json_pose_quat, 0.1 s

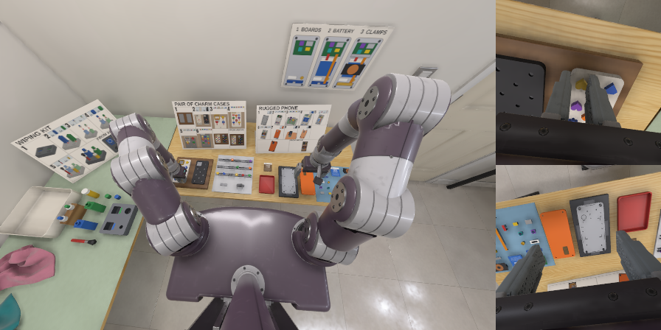R 336 -240 1050, 0 0 -100, 0 100 0, 94. L 366 399 851, 2 2 -100, 1 100 2, 22. Base. Camera 8 6 1710, 48 3 -88, 6 -100 0
{"right": {"position": [0.336, -0.240, 1.050], "rotation": [0.001, 0.000, -1.000, 0.000], "gripper": 0.094}, "left": {"position": [0.366, 0.399, 0.851], "rotation": [0.008, 0.006, 1.000, 0.008], "gripper": 0.022}, "base": [0.000, 0.000, 0.000]}

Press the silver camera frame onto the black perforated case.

{"right": {"position": [0.336, -0.241, 1.050]}, "left": {"position": [0.363, 0.368, 0.858], "rotation": [0.041, -0.003, 0.999, 0.023], "gripper": 0.041}}
